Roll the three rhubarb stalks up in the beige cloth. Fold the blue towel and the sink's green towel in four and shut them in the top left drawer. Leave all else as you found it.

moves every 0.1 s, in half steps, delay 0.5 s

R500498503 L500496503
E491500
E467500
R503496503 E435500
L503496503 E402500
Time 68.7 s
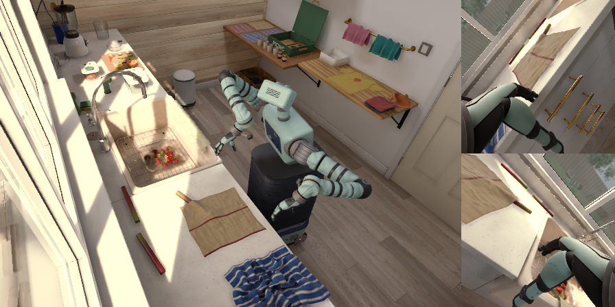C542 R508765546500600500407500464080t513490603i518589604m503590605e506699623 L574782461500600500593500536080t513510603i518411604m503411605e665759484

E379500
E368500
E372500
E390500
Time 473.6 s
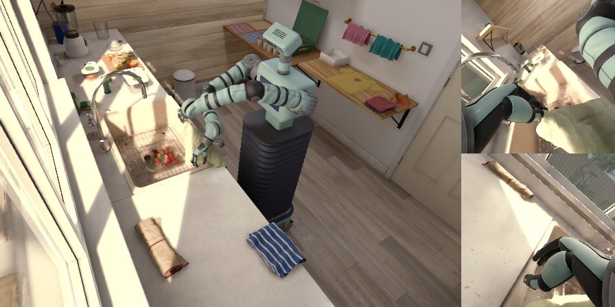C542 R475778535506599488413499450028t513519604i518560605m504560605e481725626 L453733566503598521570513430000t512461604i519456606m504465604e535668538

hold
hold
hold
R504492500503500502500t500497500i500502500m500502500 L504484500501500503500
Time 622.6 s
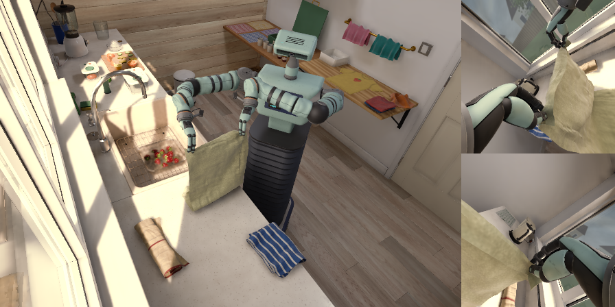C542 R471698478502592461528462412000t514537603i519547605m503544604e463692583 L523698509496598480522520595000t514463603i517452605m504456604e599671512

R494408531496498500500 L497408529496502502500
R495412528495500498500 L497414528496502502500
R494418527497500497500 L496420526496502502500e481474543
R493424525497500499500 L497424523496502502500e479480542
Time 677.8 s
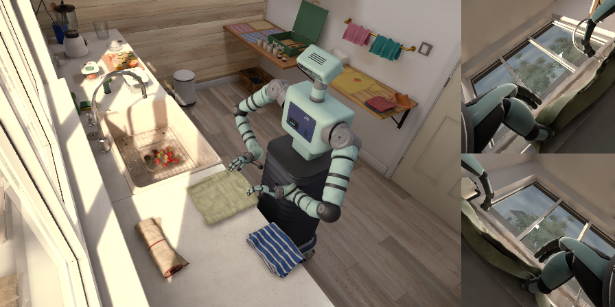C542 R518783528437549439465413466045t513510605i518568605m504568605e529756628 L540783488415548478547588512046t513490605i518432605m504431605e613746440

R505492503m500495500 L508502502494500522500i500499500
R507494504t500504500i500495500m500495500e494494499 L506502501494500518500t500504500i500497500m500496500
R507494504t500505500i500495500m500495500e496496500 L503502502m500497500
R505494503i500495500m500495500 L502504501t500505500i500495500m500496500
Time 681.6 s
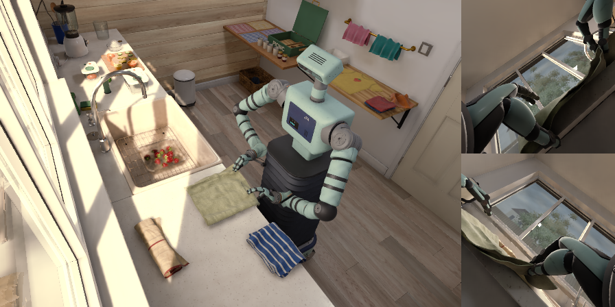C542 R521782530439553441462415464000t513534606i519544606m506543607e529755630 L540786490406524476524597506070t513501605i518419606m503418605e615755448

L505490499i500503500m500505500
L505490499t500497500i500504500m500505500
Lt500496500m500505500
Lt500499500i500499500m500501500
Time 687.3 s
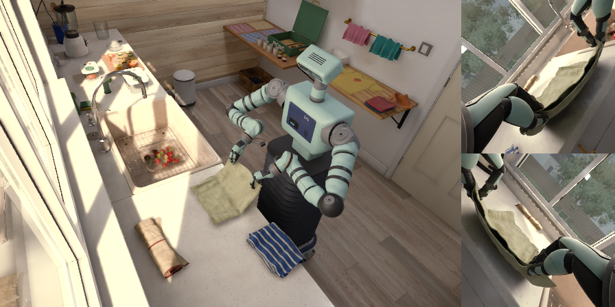C542 R518763528483597485426478436000t513534606i519544606m506543607e517749616 L541763487478597493593523528000t513469605i518459605m506459606e606721430

R503462499512500479500 L503462499512500479500
R509462501513500482500 L508462502509500480500
R510466503511500485500 L510466503507500483500
R511472504508500486500 L510472503506500485500
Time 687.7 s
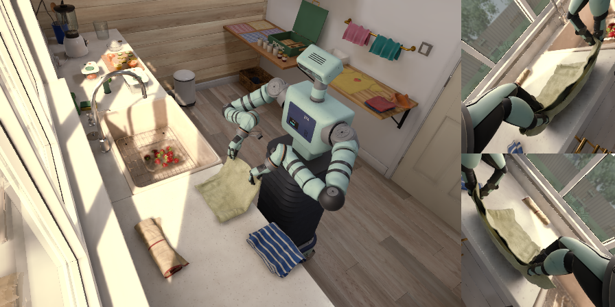C542 R517755527502600496425499434000t513534606i519544606m506543607e511742608 L540755486498600503595501530000t513469605i518459605m506459606e603709428

R509482505 L507482504
R503492502
hold
hold
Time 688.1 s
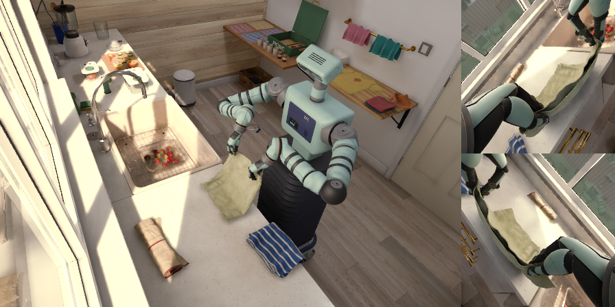C542 R518747527515599505426515435000t513534606i519544606m506543607e504730604 L541747487512599511595485529000t513469605i518459605m506459606e602700428

hold
hold
hold
R503498502
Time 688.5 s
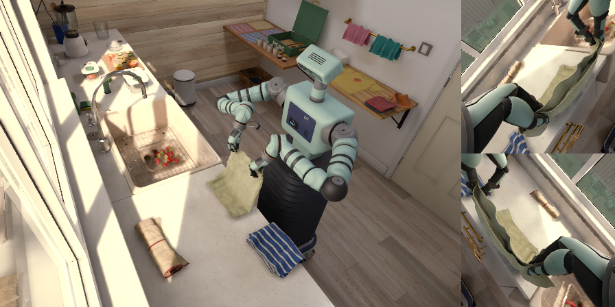C542 R520745527519598507426519435000t513534606i519544606m506543607e503727603 L542745487516598512594481529000t513469605i518459605m506459606e602698428

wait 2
R502498501
hold
R502492501 L503492499
R503482502501502498500 L504482500501498498500
R506478501 L504480500
R506480501503502499500 L504482500501498498500
R506492501504502498500 L505492503502498497500
R507508504502502497500 L509506505
R509522505501500494500e510530503 L509522505502500497500
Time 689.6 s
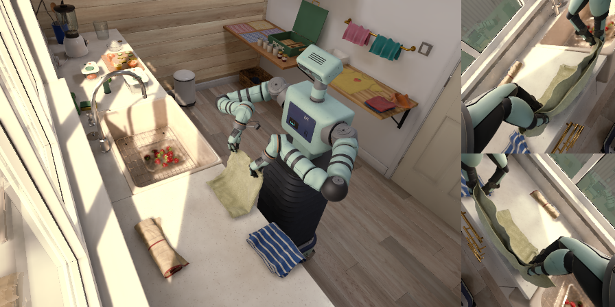C542 R520744527519598507426519436000t513534606i519544606m506543607e502725603 L542744487516598513594481529000t513469605i518459605m506459606e602697428

R510532506503500495500e512540503 L509534505503500495500
R509536505503500495500 L510536503504500493500
R506534501504500493500 L508534502504500493500
R503530499504500493500 L502528501504498493500
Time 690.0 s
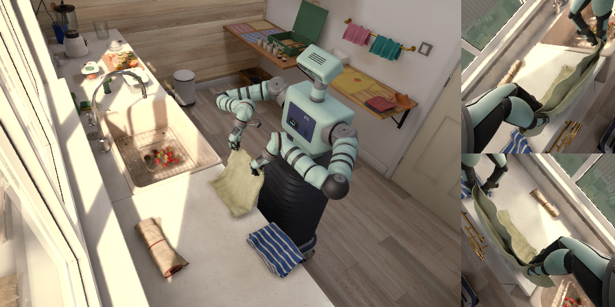C542 R521743527521597509425522437000t513534606i519544606m506543607e501722602 L543743487518597514593479530000t513469605i518459605m506459606e602695428

R497524498504502493500 L497524498505498491500
R491520495506502490500 L490520494505500491500
R484518491507500488500 L484518491506500490500
R481516489507500488500 L481518489505498487500
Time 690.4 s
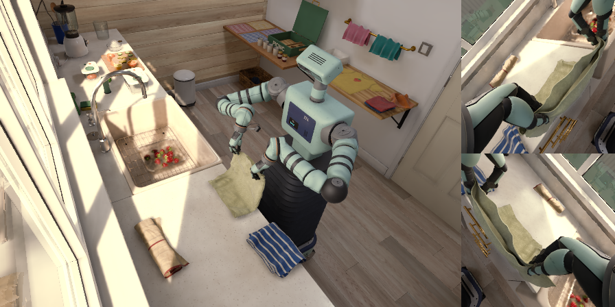C542 R522751528526596511427527438000t513534606i519544606m506543607e504730603 L545751488523596517592473530000t513469605i518459605m506459606e602701428

R479516488507502488500 L477516487505498487500
R477516487507502488500e507514483 L477514487507500488500
R479516488507500488500 L479516488507500488500
R481516489506500490500 L481516489505500487500
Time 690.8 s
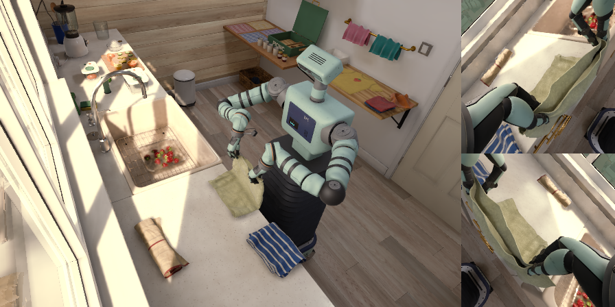C542 R520756527534593515429536440000t513534606i519544606m506543607e505733602 L543756487530593521589465529000t513469605i518459605m506459606e601704429

R481516489508500491500 L481516489505498487500
R478518490509502489500 L478518490505498487500
R477518487509502489500 L478520490505500487500
R477518487509500489500 L479518488505500487500
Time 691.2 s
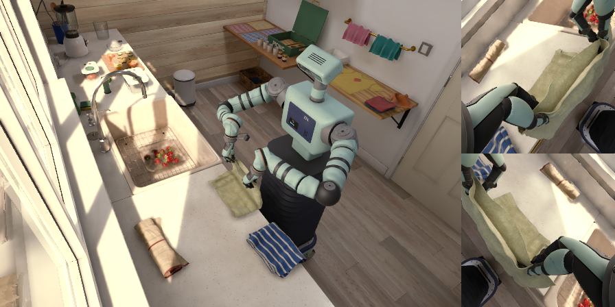C542 R515760524543588520432546443000t513534606i519544606m506543607e506735599 L538760484539588526585454528000t513469605i518459605m506459606e598707430

R481516489509500489500 L479516488504498489500
R483514490507500492500 L483514490503498490500
R486512492504500493500e508508479 L486512492503500490500
R493506496503502495500 L493506496
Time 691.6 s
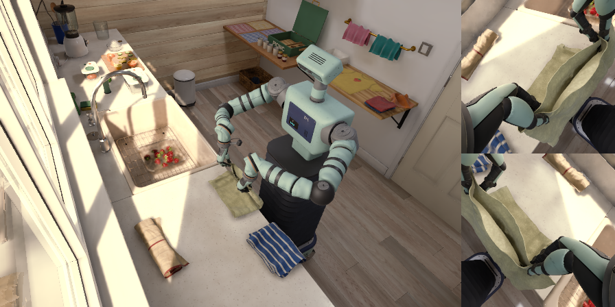C542 R511765521551582526436556447000t513534606i519544606m506543607e506735595 L533765481549582530579444526000t513469605i518459605m506459606e593709433

R499500502
hold
hold
hold
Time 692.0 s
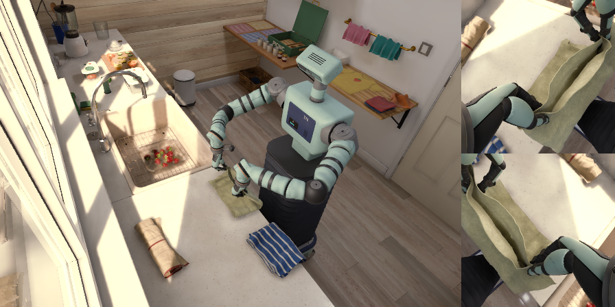C542 R506769519557576530441564450000t513534606i519544606m506543607e507736590 L529769478556576533573436524000t513469605i518459605m506459606e589711437

hold
hold
R500496500
hold
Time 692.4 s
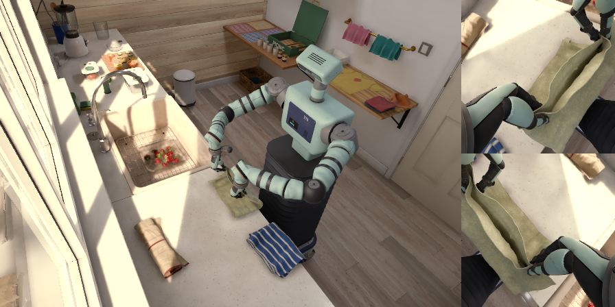C542 R506769519558576530441564451000t513534606i519544606m506543607e507736589 L529769478556576533573436524000t513469605i518459605m506459606e588712437

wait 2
R495500497501500498500 L495500497502500497500
R485504494505500496500 L489506491501498494500
R482508492506500494500 L485508487502498492500
R481510489506502494500 L483508486502500492500
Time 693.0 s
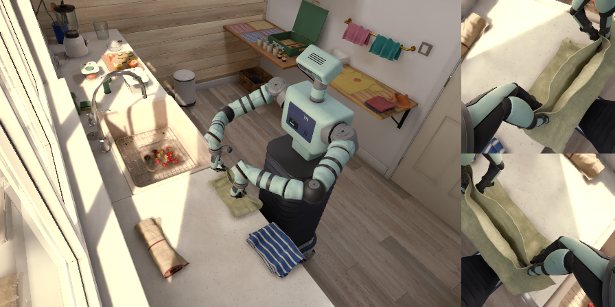C542 R506769519558576530441564451000t513534606i519544606m506543607e507736589 L529769478556576533573436524000t513469605i518459605m506459606e588712437

R479508488506502494500 L482510487502498492500
R478510490507502492500 L484510488503498490500
R480510491507500492500 L486510488503500490500
R483510493506500494500 L488512489502500492500
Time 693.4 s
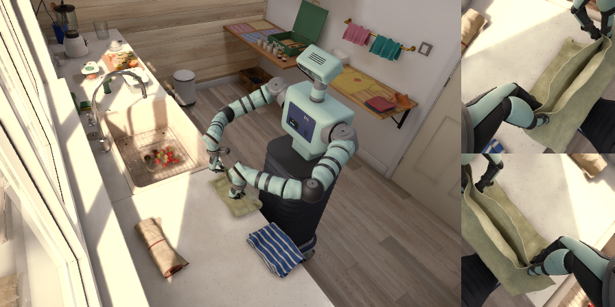C542 R503770517560573532443567453000t513534606i519544606m506543607e508735586 L526770476559573535570433523000t513469605i518459605m506459606e586712439

R484512491506500494500 L487514490502500492500
R486516492506500494500 L488516493501500491500
R488518493506500494500 L490516494502500492500
R489518496504500493500 L490516494502500492500
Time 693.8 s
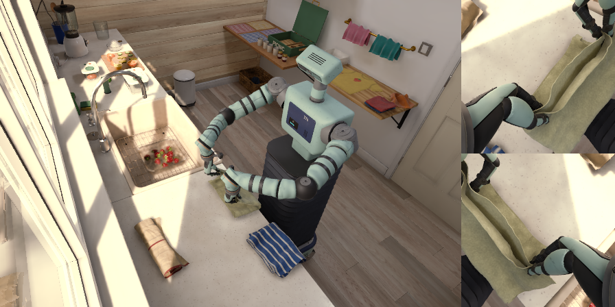C542 R498773514565567535447573457000t513534606i519544606m506543607e508733579 L522773473564568537565427522000t513469605i518459605m506459606e581714443

R490514497503500495500 L491516495502500492500
R495512497505500496500 L495512497501500494500
R498506499
L503498499
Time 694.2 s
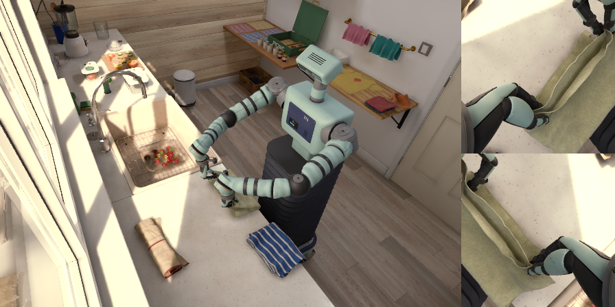C542 R494777512569562538452578460000t513534606i519544606m506543607e511731571 L519777471568562538559422520000t513469605i518459605m506459606e576716450

hold
hold
hold
hold
